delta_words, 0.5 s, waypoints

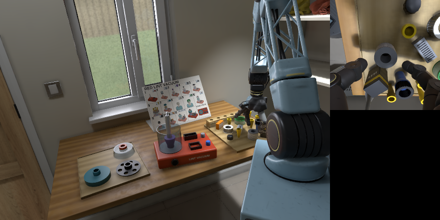R 422 614 1087, 0 100 1, -32 -1 95, 69, tips 0 -47 176, 30 124 157, 0 45 178, -30 124 157. Base. Camera 699, -4 40 92, 99 10 0

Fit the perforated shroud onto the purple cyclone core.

R left 2 down 23 tipaway 0 close 7t500505500i500499500m500495500r500500500 B500500500
